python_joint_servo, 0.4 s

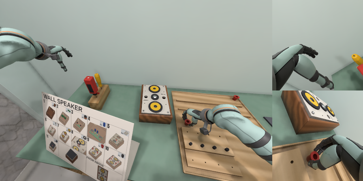R joints 39 56 -26 116 74 -81 43, 518 -207 39, 0 0 -100, 87 49 0, 27, tips 13 19 105, 18 58 105, 3 58 105. L joints 77 99 -49 102 82 -63 65, 610 437 317, 37 7 -93, -91 -18 -38, 81, tips 13 8 104, 18 -86 105, 3 -87 105. Torso joints 163. Base. Head 9 29. Camera 205 14 523, 73 13 -67, 15 -99 -3
right.servo_j([0.675, 0.978, -0.458, 2.031, 1.295, -1.418, 0.756])
right.gripper.move(0.027)
right.move_thumb(0.013, 0.019, 0.105)
right.move_index(0.018, 0.058, 0.105)
right.move_middle(0.003, 0.058, 0.105)
left.servo_j([1.342, 1.730, -0.847, 1.779, 1.432, -1.096, 1.137])
left.gripper.move(0.081)
left.move_thumb(0.013, 0.008, 0.104)
left.move_index(0.018, -0.086, 0.105)
left.move_middle(0.003, -0.087, 0.105)
torso.move(0.163)
base.move(0.000, 0.000, 0.000)
head.move(0.152, 0.500)

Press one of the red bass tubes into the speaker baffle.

right.gripper.move(0.009)
right.move_thumb(0.013, 0.024, 0.103)
right.move_index(0.018, 0.056, 0.105)
right.move_middle(0.003, 0.055, 0.105)
left.move_index(0.018, -0.087, 0.105)
left.move_middle(0.003, -0.086, 0.105)
